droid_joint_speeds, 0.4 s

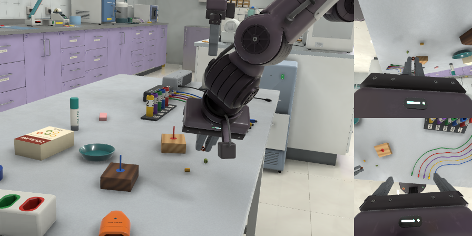R joints 25 -10 -16 79 -6 -106 25, 549 -49 223, 0 0 -100, 0 -100 0, 110. L joints 62 41 -117 55 -8 37 42, 548 230 61, 19 -66 -73, 98 17 10, 7. Torso joints 930. Camera 532 974 313, 9 -96 -26, -99 -11 5

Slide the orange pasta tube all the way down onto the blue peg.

[0.00, 0.00, 0.00, 0.00, 0.00, 0.00, 0.00, 0.00, 0.44, 0.20, -0.27, 0.56, 0.05, -0.86, -1.10, 0.94, 0.000]
